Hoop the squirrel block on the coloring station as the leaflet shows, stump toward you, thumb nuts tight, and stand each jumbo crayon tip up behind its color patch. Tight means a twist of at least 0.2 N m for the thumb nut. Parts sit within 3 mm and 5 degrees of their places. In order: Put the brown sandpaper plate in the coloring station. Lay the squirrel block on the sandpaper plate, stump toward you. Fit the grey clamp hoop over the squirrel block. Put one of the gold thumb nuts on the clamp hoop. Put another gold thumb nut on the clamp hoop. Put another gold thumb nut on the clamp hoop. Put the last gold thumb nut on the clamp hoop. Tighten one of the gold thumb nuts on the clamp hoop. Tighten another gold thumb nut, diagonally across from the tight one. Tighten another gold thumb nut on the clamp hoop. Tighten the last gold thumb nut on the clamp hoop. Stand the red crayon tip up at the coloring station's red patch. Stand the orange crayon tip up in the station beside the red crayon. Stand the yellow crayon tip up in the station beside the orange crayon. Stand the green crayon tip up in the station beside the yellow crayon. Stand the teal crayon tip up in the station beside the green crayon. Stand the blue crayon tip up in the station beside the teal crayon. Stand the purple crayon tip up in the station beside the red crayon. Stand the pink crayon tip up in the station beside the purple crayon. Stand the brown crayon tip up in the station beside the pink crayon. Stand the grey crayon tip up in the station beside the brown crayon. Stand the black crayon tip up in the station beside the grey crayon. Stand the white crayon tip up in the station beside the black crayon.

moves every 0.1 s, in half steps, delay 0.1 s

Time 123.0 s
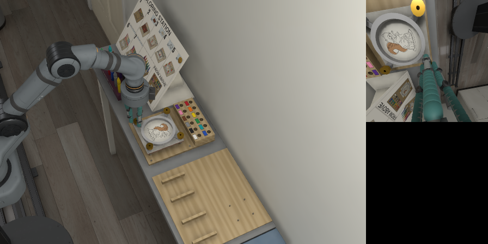C553 R473844503499600500432499427024e422747486

R506500502498620498500
R506500502498620498500
R506500500498618498500
R506500500498618498500
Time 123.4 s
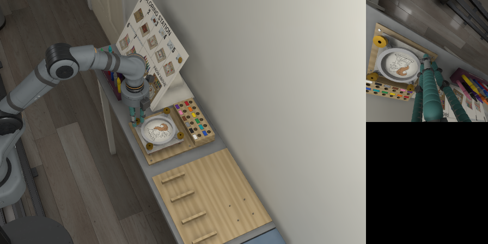C553 R473844503499600501400499497024e422748486

R506500500498618498500
R504500500498620498500
R504500500498612498500
R504500500498570500500
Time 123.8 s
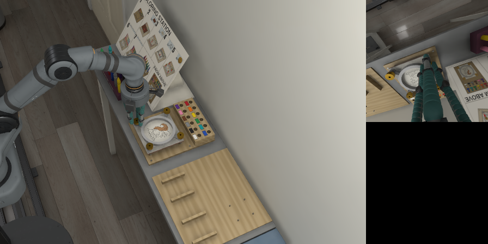C553 R473844503500600501442499582024e420751487

hold
hold
hold
R500500500
hold
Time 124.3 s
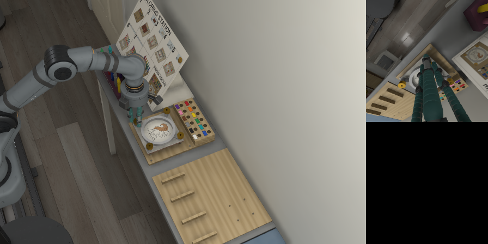C553 R473844503500600500460499592024e420751487

hold
hold
R502500500500452500510
R504500500500402500508
R504500500500382500500
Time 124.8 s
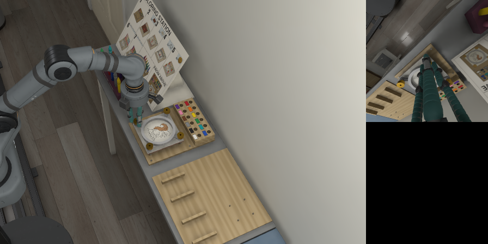C553 R473844503500600500448499585025e420751487

R502500500500380500500
R500500500500380500500
R500500500500380500500
R500500500502382500500
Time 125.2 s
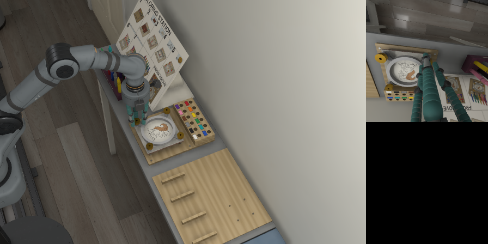C553 R474844503500600500401500512033e422748487

R500500500502382500500
R500500500500380500500
R500500500500382500500
R500500500500382502500
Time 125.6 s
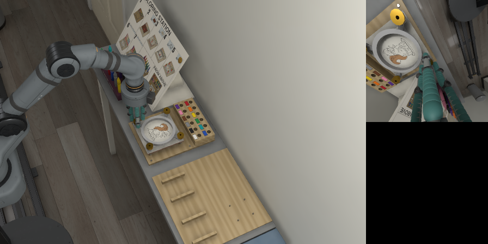C553 R474844503500600500428500430033e423746486

R500498500500380502500e506498498
R500500500500380502500
R500500500502382500500
R500500500502382500500
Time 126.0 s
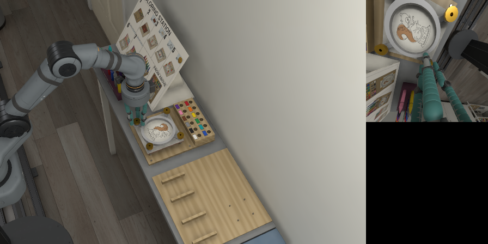C553 R474844503500600500510500400033e424744485

R500500498500380500500
R500500500500382500500
R500500500500382502500
R500500500500380502500
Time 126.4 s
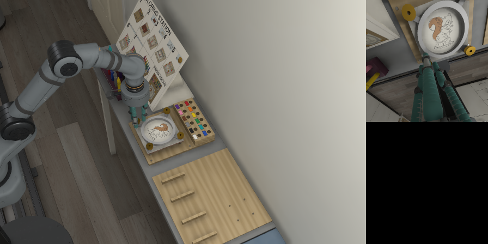C553 R474844503500600500584500445033e425742483

R502500500500382500500
R500500500500382500500
R498500500500382500500
R500500500500380502500
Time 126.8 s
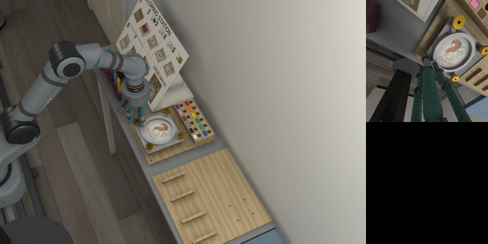C553 R474844503500600500595500531033e427741481

R502500500500396502467e504500496
R502500500502480500500
R498500502500570500500
R498500504500612500500
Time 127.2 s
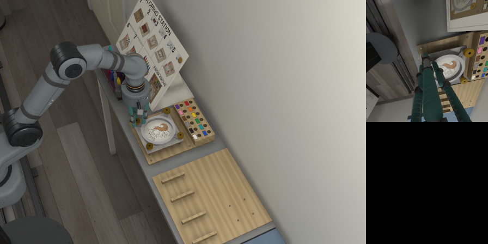C553 R474844503500600500562500579029e428741480

R502500504500620498500
R504500504500622498500
R504500504500622498500
R504500504500622498500
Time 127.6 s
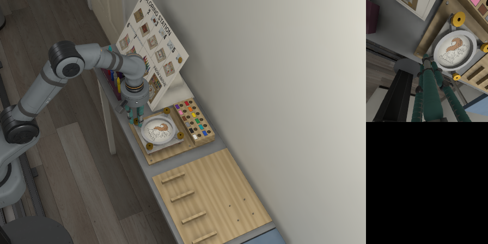C553 R473844503499600500600501494024e426742482

R504500504500622498500
R506500504500622498500
R506500504500622498500
R506500504500620498500e488510508
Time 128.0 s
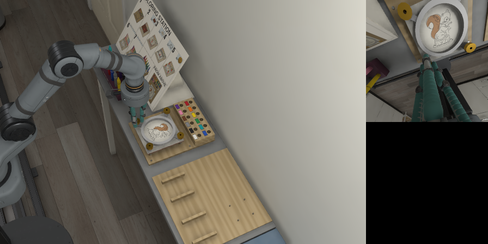C553 R473844503499600499566500425024e426743484

R506500504500622498500
R506500504500622496500
R506500502500622496500
R506500502500620496500
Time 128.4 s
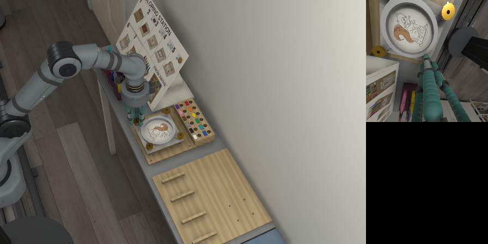C553 R473844503499600500472499404024e424745485

R506500502500622498500
R506500502498622498500
R506500502498620498500
R506500502498622498500
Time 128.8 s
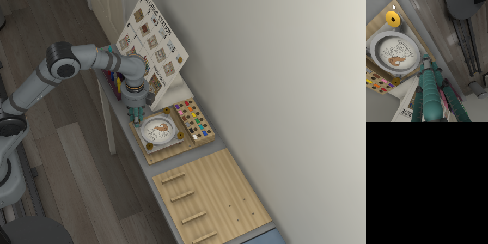C553 R473845503499600500412499452024e423746486

R506500500498622498500
R506500500498622498500e488518506
R506500500498622498500
R504500500498622498500
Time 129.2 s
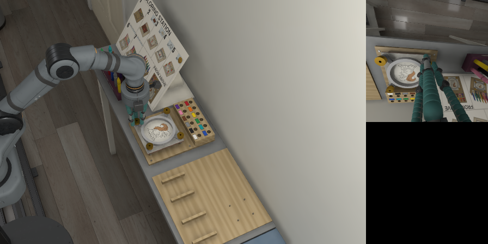C553 R473845503499600501412499548024e421750487

R504500500498614498500
R504500500498570498500
R504500502498526498500
hold
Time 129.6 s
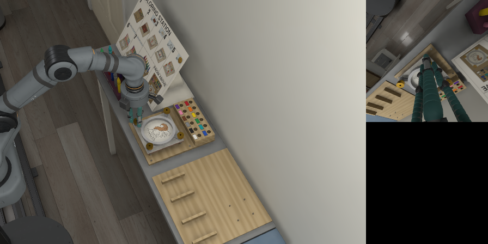C553 R473845503500600500459500591024e420751487

hold
R500500500500500500500
hold
hold
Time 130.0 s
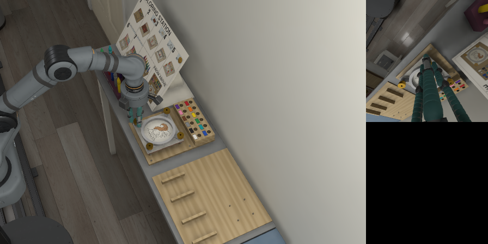C553 R473845503500600500459500591024e420751487

hold
R502500500500452500510
R504500502500402500508
R504500502500382500500
R502500500500382500500
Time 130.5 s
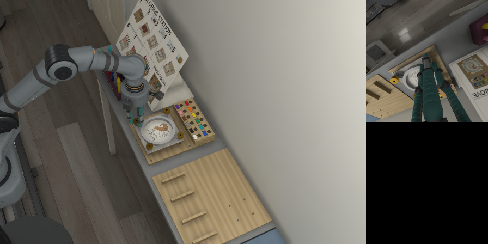C553 R474845504500600500423500563032e421750487

R500498498502380500500
R500500498502382500500
R500500500500382500500
R500500500500380500500
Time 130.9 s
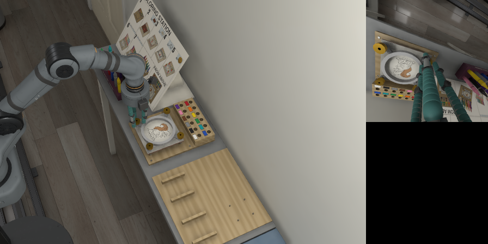C553 R474844503500600500400500491033e422747486

R500500500500382500500
R500500500500382502500
R500500500500382502500
R502500500502382500500e504496496
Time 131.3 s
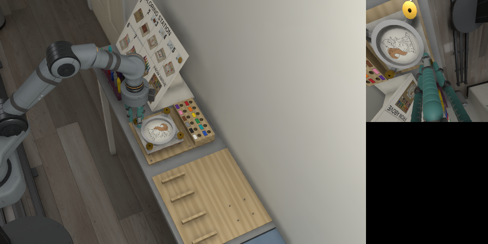C553 R474845503500600500456500410033e424745485

R500500500502382500500
R498500500500382500500
R502500498500382500500
R502500500500382502500
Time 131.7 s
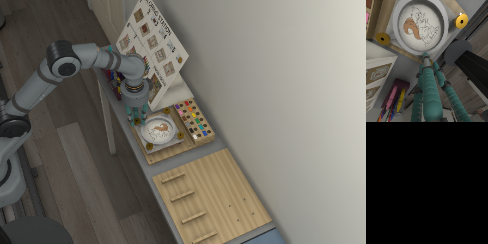C553 R473844503500600500532500405033e424744485

R500500500500382502500
R500500500500382500500
R500500500500382500500
R500500500500382500500
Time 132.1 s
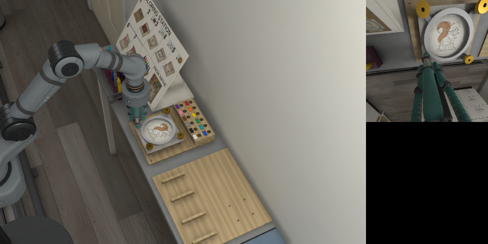C553 R474845503500600500597500476033e426742483

R500500500500382502500
R500500498500382502500
R500500500500382500500
R500500500502396500467
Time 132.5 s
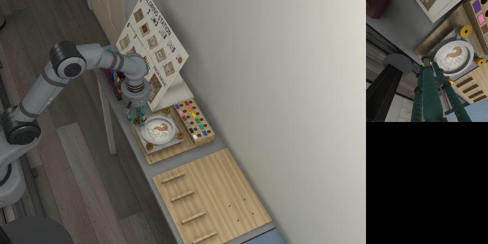C553 R474845503500600500586500551033e428741481

R500500500500480500500e498502502
R500500500500570500500
R498500504500612500500
R502500504500620500500
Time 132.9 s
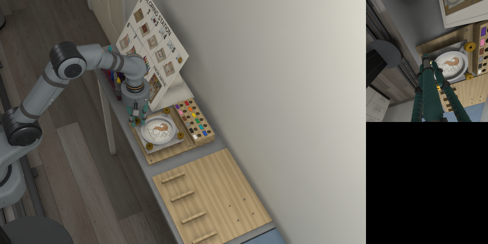C553 R473845503500600500582500557026e428741481

R504500502500620500500
R504500504500622498500
R504500504500622498500
R504500504500620498500
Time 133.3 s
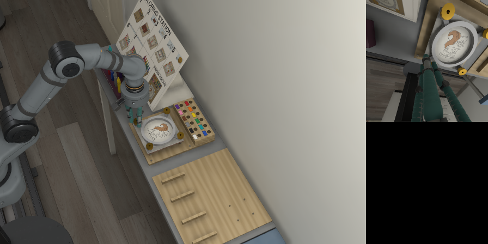C553 R473845503499600500596500471024e426742483

R504500504500620498500e490510510
R506500504500620498500
R506500504500620498500
R506500504500620498500
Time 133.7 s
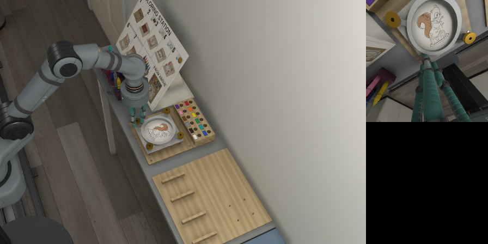C553 R473845503499600500548500412024e425744484

R506500504500620498500
R506500504500620498500
R506500502498620498500
R506500502498622498500
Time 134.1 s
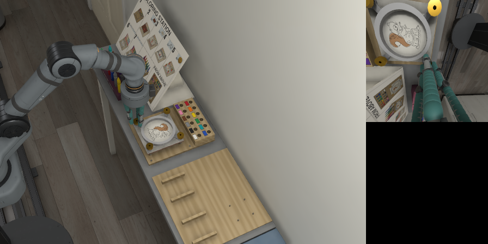C553 R473845503499600500451500413024e424746485

R506500502498620498500
R506500502498620498500e488514508
R506500502498620498500
R506500502498620498500
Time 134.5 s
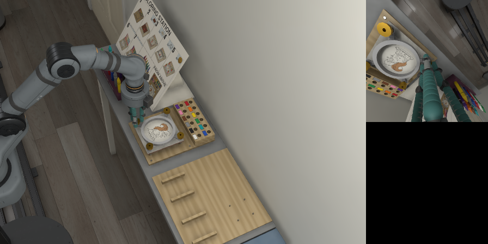C553 R473845503499600500404499473024e422747486

R506500502498620498500
R506500500498620498500
R506500500498620498500
R506500500498612498500
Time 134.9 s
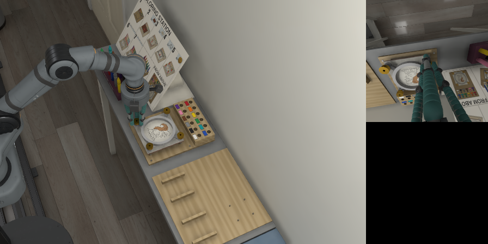C553 R473845503499600501419499558024e421749487

R504500500498572498500
hold
hold
hold
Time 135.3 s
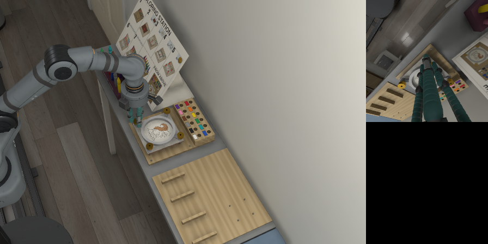C553 R473845503500600500460499592024e420751487

R504500500500452500510
R504500500500402500508
R504500500500382500500
R502500500500380500500
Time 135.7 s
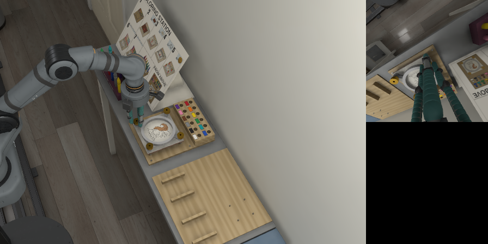C553 R474845503499600500423500563032e421749487

R500500500500382500500e498494498
R500500500500380500500
R500498500502382500500
R500500500502382500500
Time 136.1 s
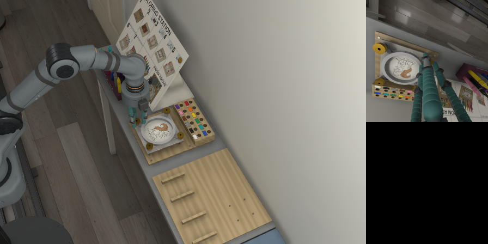C553 R474845503500600500402500479033e422747486

R500500500500380500500
R500500502500380500500
R500500500500382502500
R500500498500382502500
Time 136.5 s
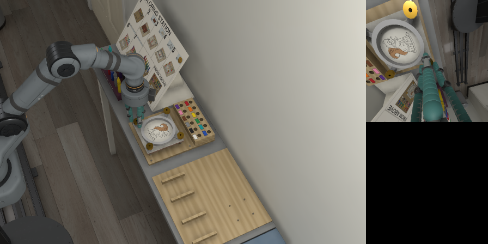C553 R473845503500600500456500410033e424745485

R500500500502382500500
R500500500502380500500
R500500500500382500500
R500500500500382502500
